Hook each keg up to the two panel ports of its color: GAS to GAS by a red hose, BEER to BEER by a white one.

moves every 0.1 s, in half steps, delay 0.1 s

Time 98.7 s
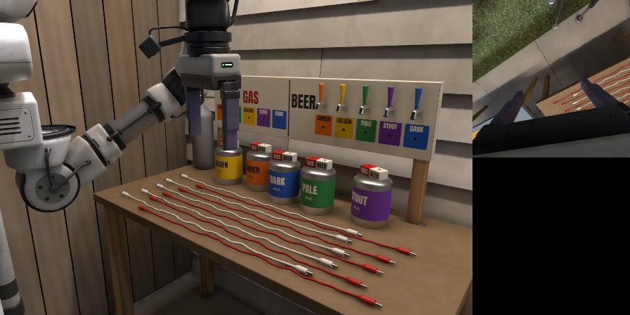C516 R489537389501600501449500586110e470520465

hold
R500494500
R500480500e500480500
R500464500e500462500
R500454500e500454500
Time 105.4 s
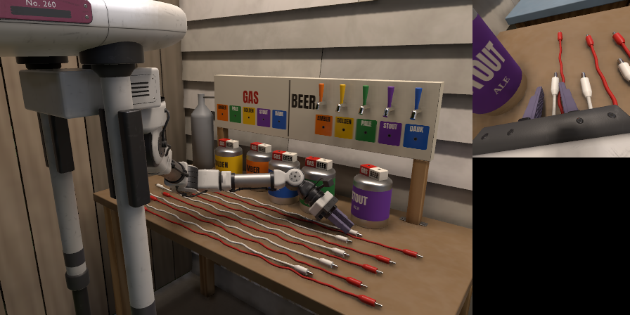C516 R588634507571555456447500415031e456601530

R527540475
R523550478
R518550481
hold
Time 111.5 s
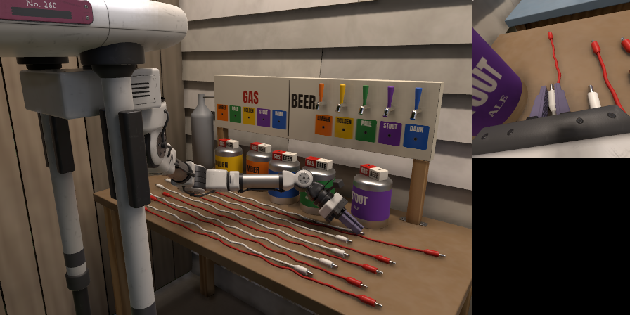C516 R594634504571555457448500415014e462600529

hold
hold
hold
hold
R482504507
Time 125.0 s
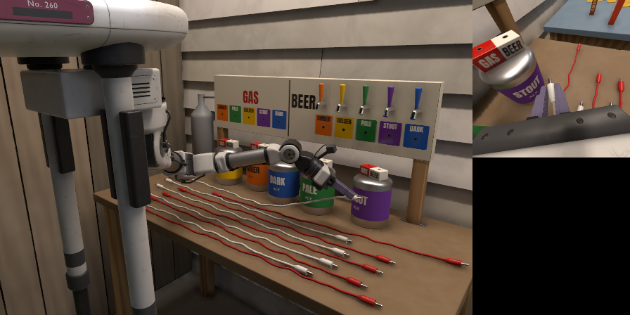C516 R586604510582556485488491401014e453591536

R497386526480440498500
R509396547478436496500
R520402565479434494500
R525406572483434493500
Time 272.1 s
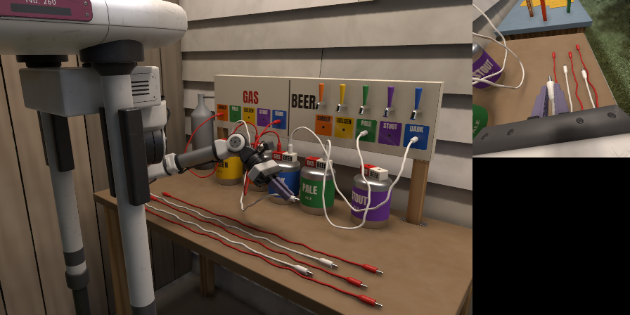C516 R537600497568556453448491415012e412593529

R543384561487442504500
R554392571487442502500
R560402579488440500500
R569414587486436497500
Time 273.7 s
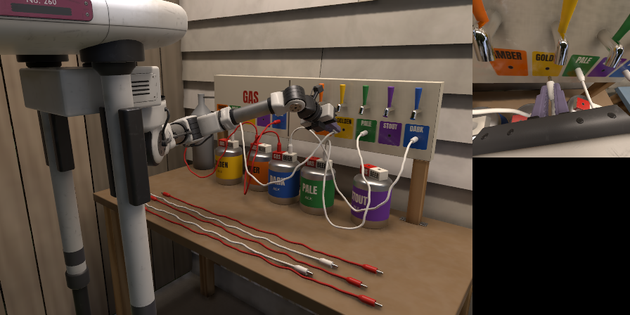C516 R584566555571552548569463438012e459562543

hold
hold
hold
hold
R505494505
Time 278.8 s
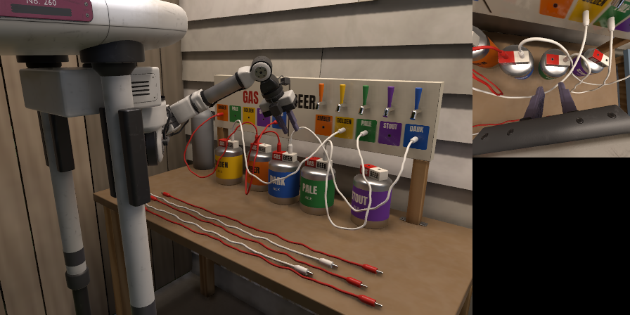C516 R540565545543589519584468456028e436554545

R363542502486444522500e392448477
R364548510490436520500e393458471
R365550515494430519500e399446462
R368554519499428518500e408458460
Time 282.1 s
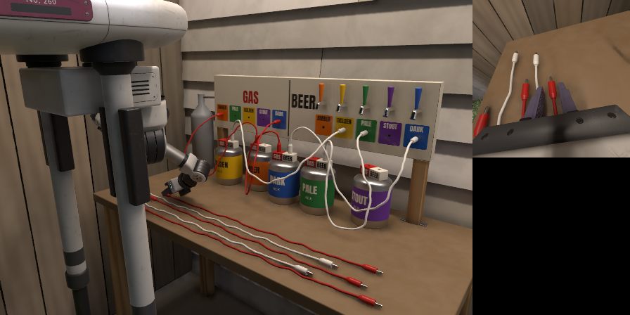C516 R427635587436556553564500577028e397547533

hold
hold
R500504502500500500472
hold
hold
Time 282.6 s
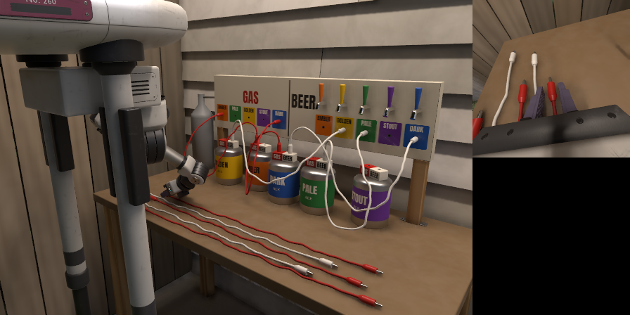C516 R426637589437555554565500576028e397548533

hold
R498504500
hold
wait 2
R503478494498500498500
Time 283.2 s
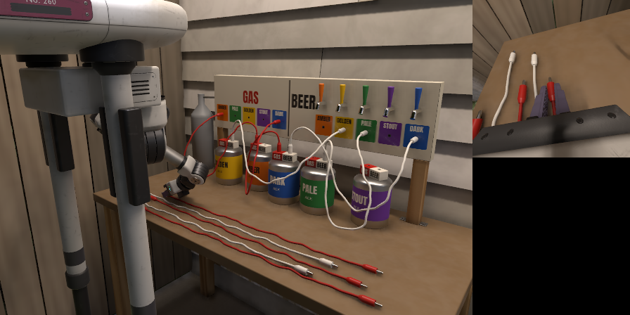C516 R426637589437555554565500576014e397548533

R502452488493500493500
R485430481480498476500
R462426476463498460500
R444434475455500449500
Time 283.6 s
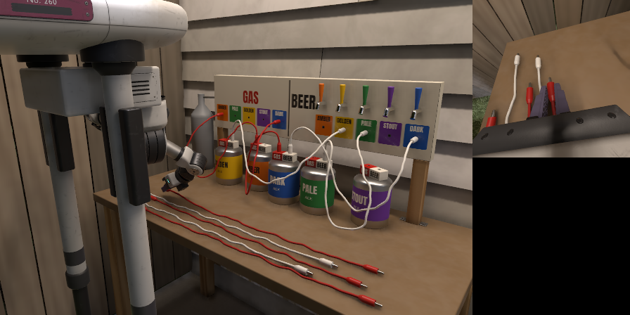C516 R426628586441563550565500576014e391541529

R439444478452500442500
R437450480450498440500
R439448480450498440500
R445442481450498440500
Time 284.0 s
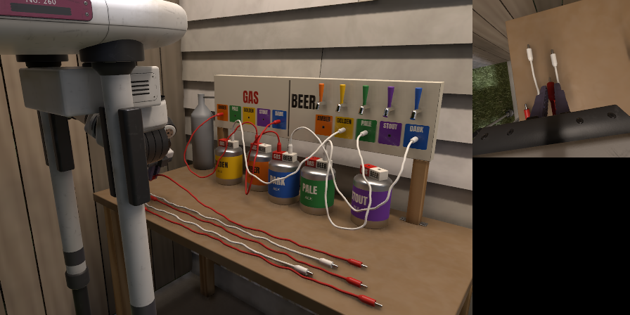C516 R413616582471593522564501576014e372530508

R456434487450494440500
R477420502452488440500
R501406516454482442500
R534398533462476452500
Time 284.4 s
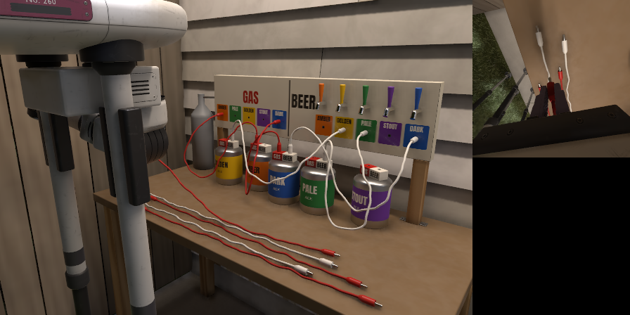C516 R404602580514598488561501579014e367535502

R562398549470472464500
R580406560480470476500
R590416564487468485500
R595424565491468492500
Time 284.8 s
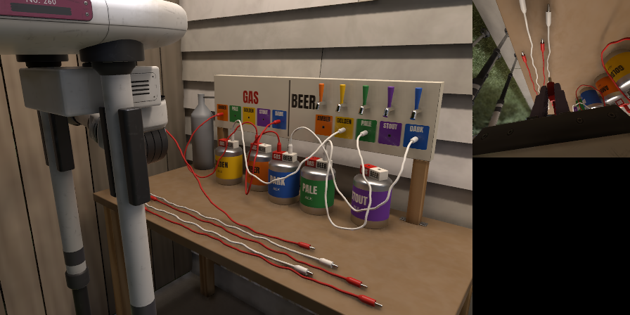C516 R414581589544586473546505589014e378535516

R597430566494468497500
R599434566496468499500
R599438566498468500500
R601442566498466500500
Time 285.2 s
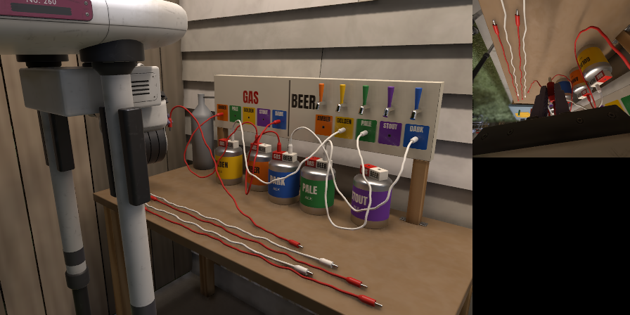C516 R434566603552583479524509597014e392530527

R603448569498462500500
R606454571500458500500
R608466572502452498500
R605492569504442499500
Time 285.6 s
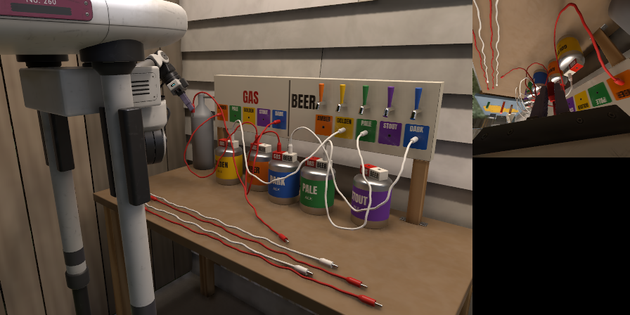C516 R456555617556583493498511599014e409525535

R593522565508432502500
R574552551511434504500
R552570536511440504500
R538574526509452504500
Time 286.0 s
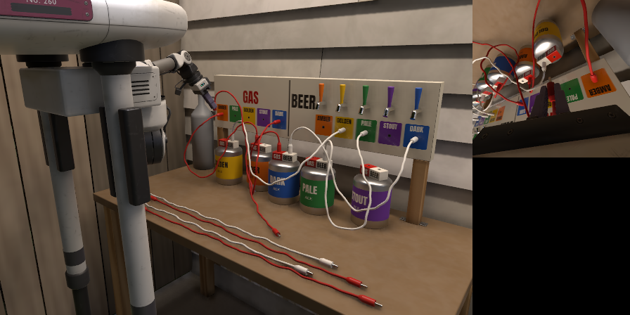C516 R476558630551583521455506589014e413521535

R528570522507464503500
R521566516504478503500
R516560513
R510548510
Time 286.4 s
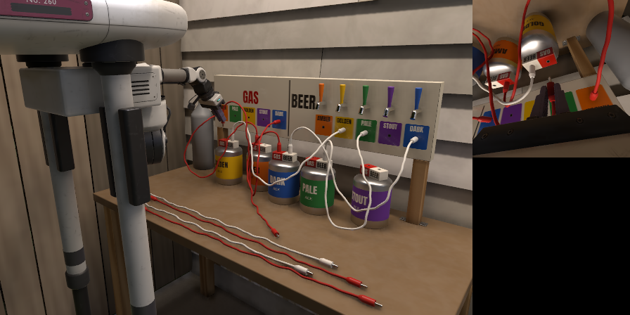C516 R483572635541583538432500573013e414520535

R507536507
R503518505
hold
R500500500500498500500
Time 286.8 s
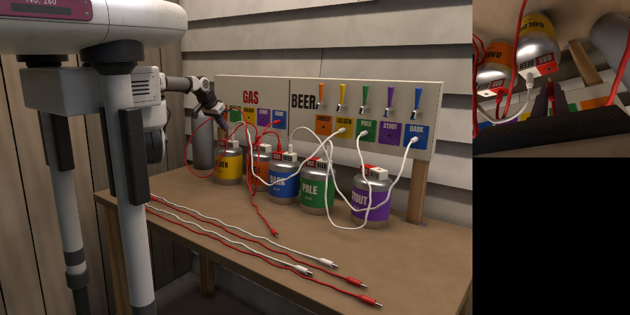C516 R485580637541583538432500573013e416524537

hold
hold
hold
hold
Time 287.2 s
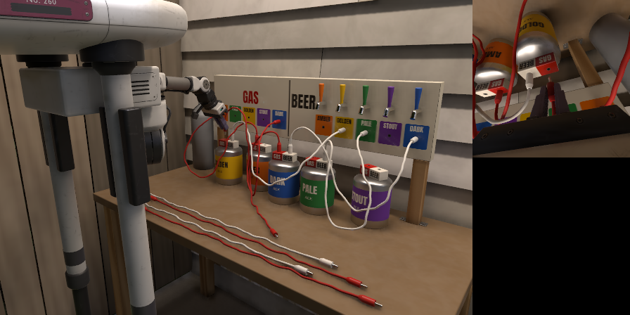C516 R485580637541583538431500572013e416524537

R493512495
R488522490
R493528495
R504526503
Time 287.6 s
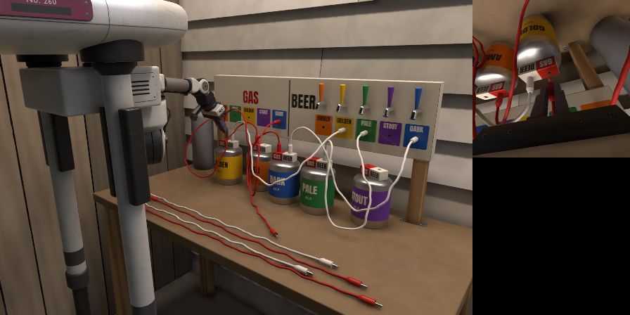C516 R484582636541583539431500572013e414524536

R505524505
R502520502
R498516498
R498518498
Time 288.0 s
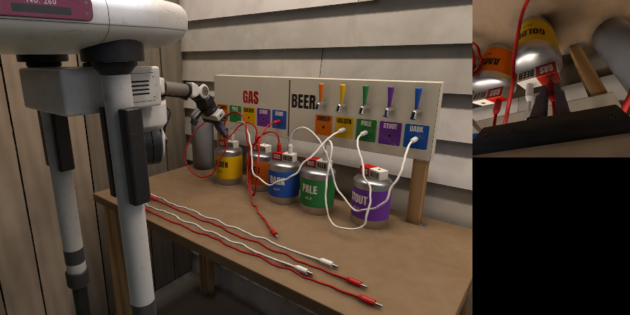C516 R484586636541583539431500572014e414526537

hold
hold
hold
R500528500497500504500
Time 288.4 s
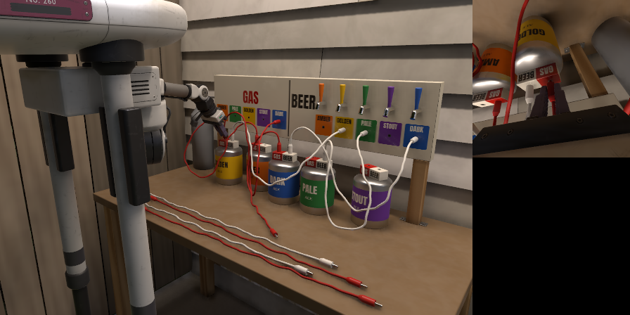C516 R484587636541582539431500572014e414526537

R500542500495500505500
R500550500
R502558500493502505500
R502556500
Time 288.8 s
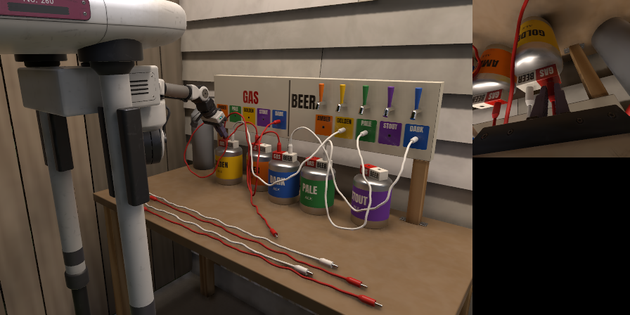C516 R484588636541582540431499572013e414527537

R500548500
R500532500495500505500
R500512498495500503500
R500502498
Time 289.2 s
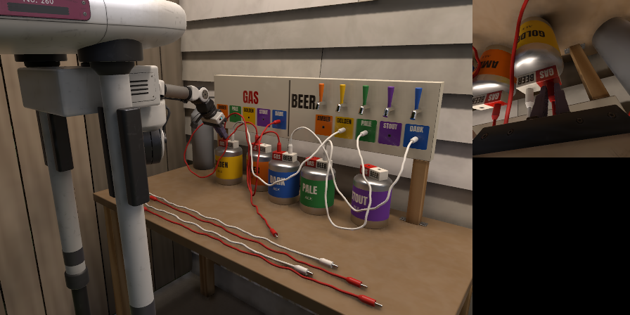C516 R484589636541582540431500573013e414528537

R498496498498500502500
R498494498
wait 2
R498494498500500500515
hold
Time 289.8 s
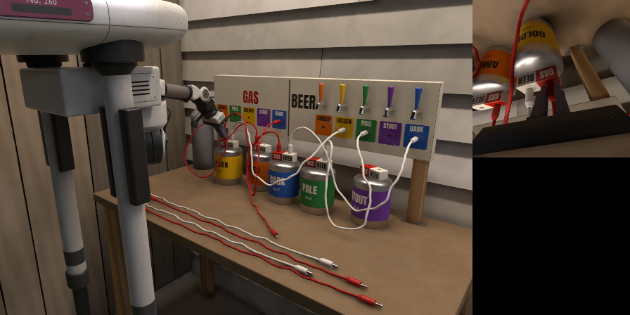C516 R485589636540583539431500572013e415527537

hold
hold
hold
hold
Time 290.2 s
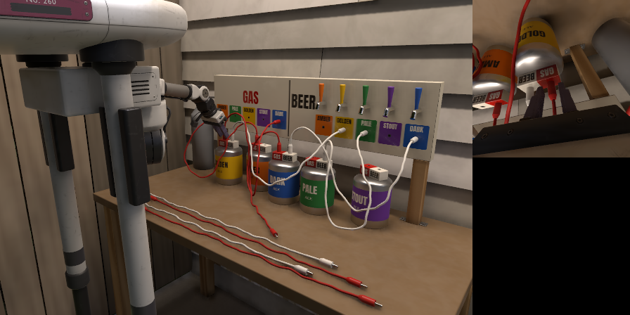C516 R484588636540583539431500572028e414526537

R496486497
R491460492
R487432483500510502500
R485410473497526506500
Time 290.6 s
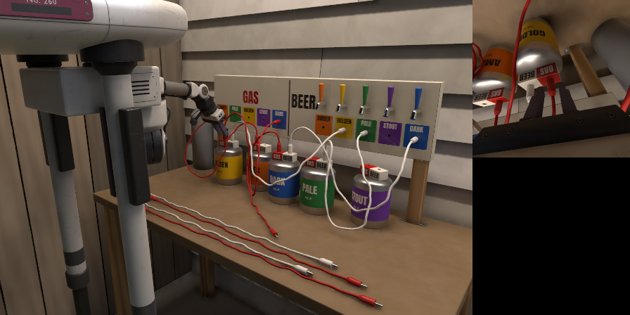C516 R483585635540583539431500572028e413524536

R488414467496546509500
R494438468495562513500
R501464472497570516500
R505474476499574516500
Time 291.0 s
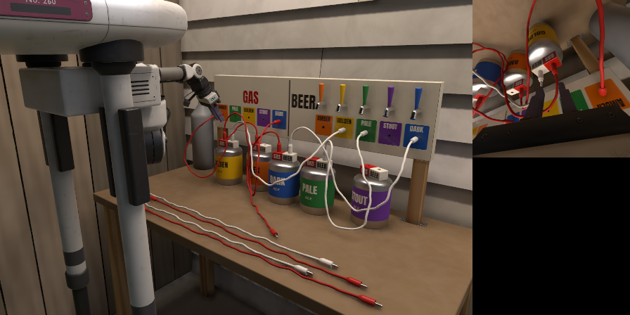C516 R481568629544586524456497590028e414521535

R503476476503574517500
R501478476505574517500
R501480474507574518500
R504482470509574516500
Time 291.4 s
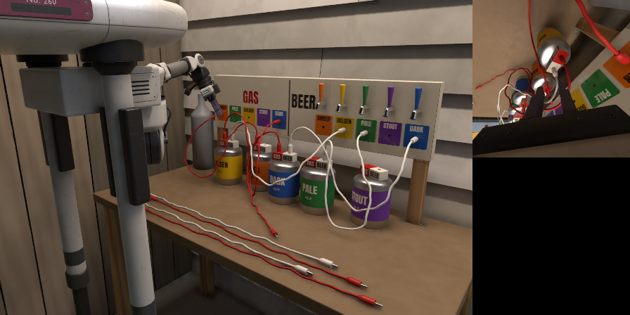C516 R481562624541591502508494599028e427524540

R505486464509574516500
R504490458511574514500
R507494452514574513500
R506498446516572511500
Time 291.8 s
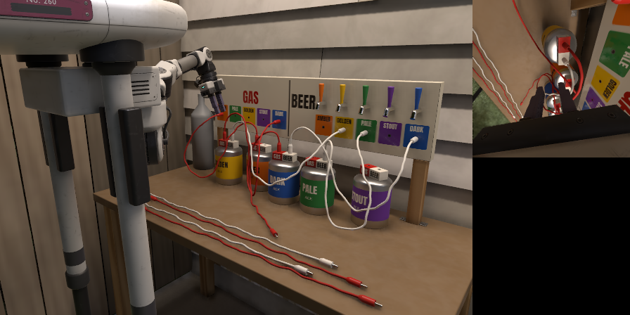C516 R482559617528595490559491580028e435523540

R512504437518572512500
R515508432519572510500
R519512424519572506500
R522516419520572504500e434504483
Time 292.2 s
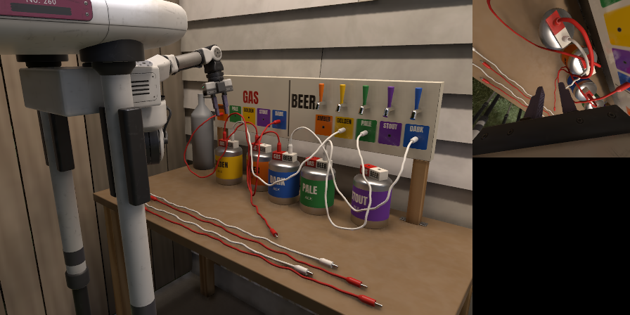C516 R484560604515598491592489538028e425517537

R526520409520572502500e434516485
R529524404521572498500
R530528396519572496500
R534532388520572494500
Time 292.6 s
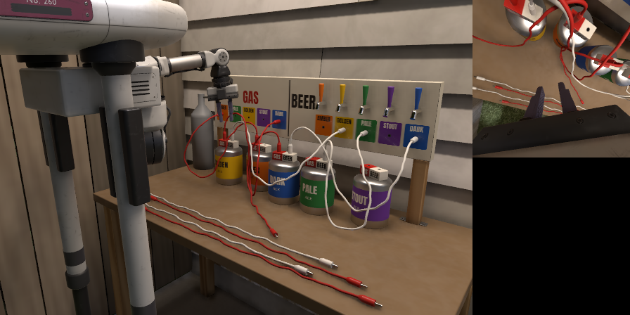C516 R489564586511599500598489484028e411518533

R538534385518572489500
R539536381517572487500
R539538379515572485500
R540536377514572482500
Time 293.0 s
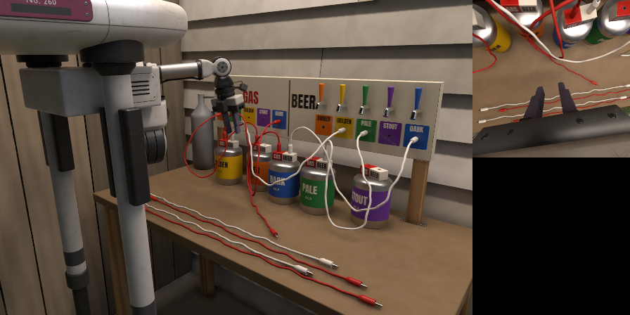C516 R496570562520598507575489435028e400522529

R541536380512572480500
R540538386508570477500e481554503
R541540392505570476500
R540542398503572476500
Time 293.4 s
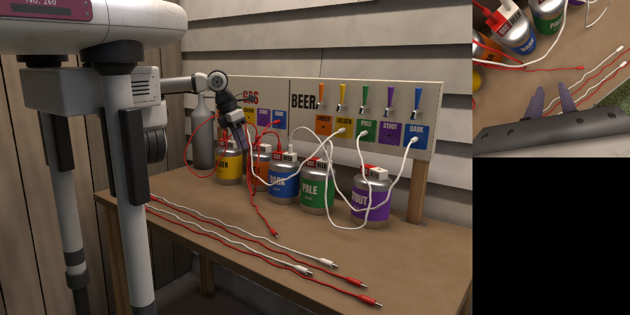C516 R504578537536593502531490405028e394533529

R538546406501572476500
R536548417499572475500
R534550431495570473500
R531554447491570474500
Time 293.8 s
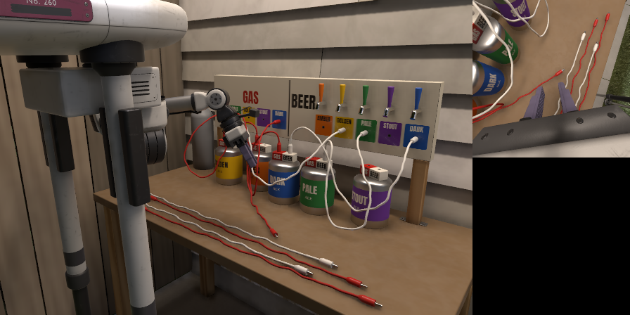C516 R512587517548586481478491403028e396550532

R528560469488570475500
R528566493488570475500
R525572517485570475500
R522578535482568476500
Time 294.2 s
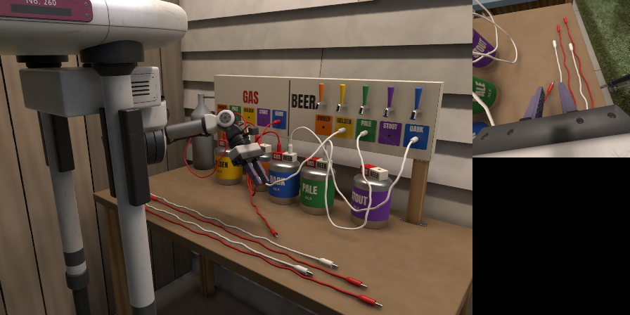C516 R519599510546574451432493427028e404573534

R519580540481564480500
R516580534483556482500
R512574521486542487500
R507566503493524495500
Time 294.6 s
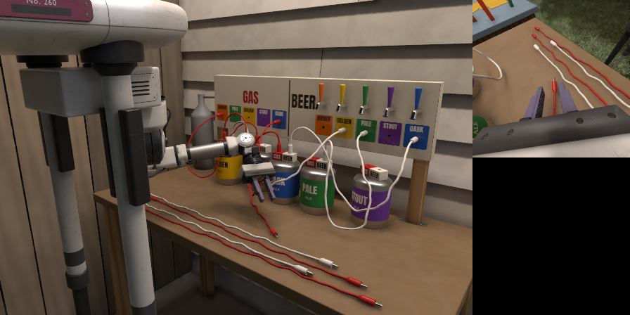C516 R523615517526559424406498466028e422587536

R506554491498510498500
R502540488
R502524492502500500500
R501510496
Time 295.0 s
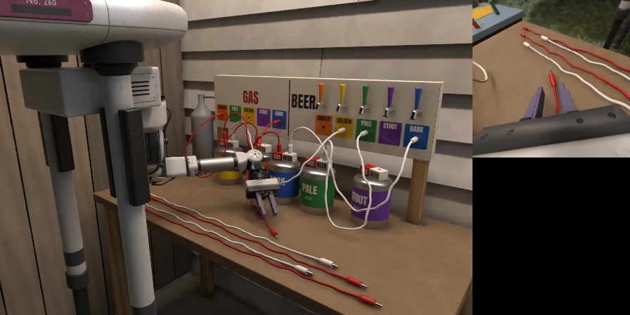C516 R524627516519555419403500477028e428592534

hold
hold
hold
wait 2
R504508480500498500500
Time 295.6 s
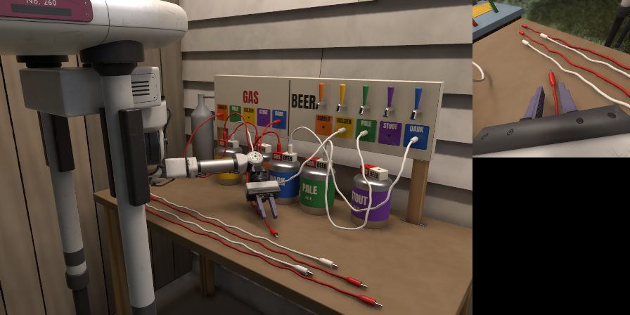C516 R524628516519556419403500477028e428593534

R508516461500496500500
R509522455500496500500
R507522463500496500500
R506526471
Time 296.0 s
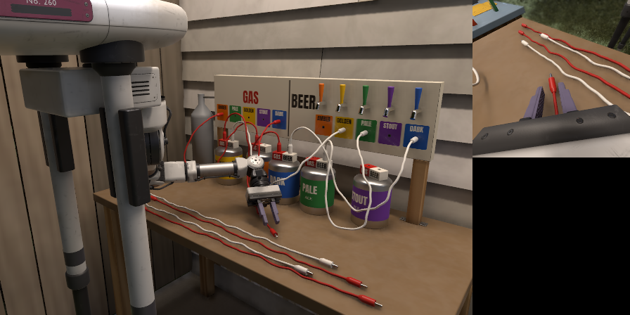C516 R526631509521556420403500475028e427596532

R504524478
R502516488
hold
hold
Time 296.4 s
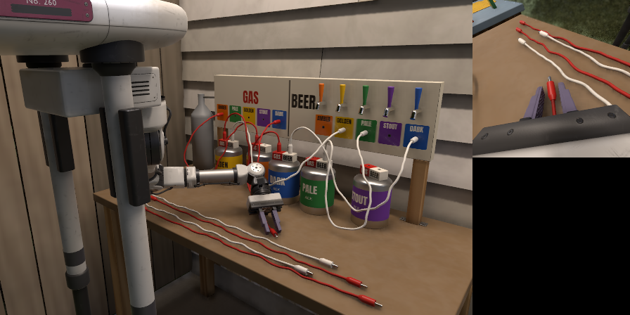C516 R526635505522556420403500474028e427598531

R500502500500500500472
hold
hold
hold
hold
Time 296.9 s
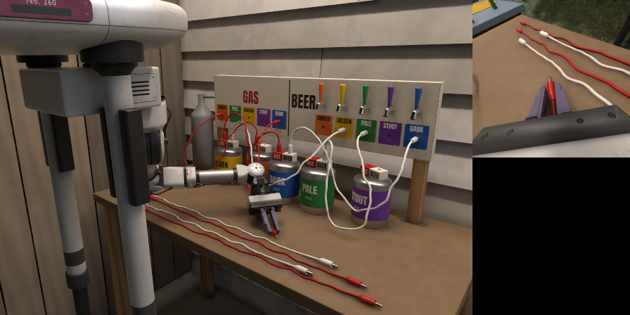C516 R527635505522556420403501474015e427599531

hold
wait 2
R497474506
R491444513502494502500
R476416510506478501500
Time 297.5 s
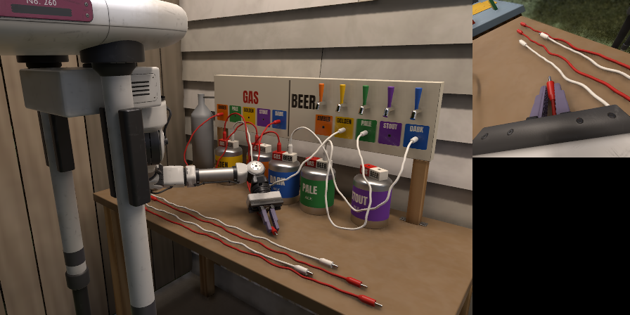C516 R526632505522556420404500474014e426598531

R457402502511462498500
R442396503515446499500
R439398513514436501500
R445400542510436500500
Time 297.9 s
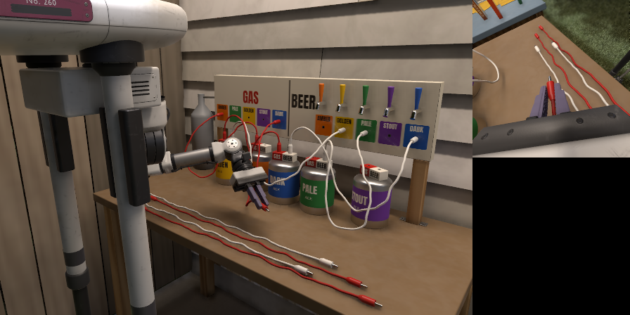C516 R517612507545563436417504445014e407591528

R454404573507440497500
R462410594505444495500
R468414604503448494500
R473418611503452494500
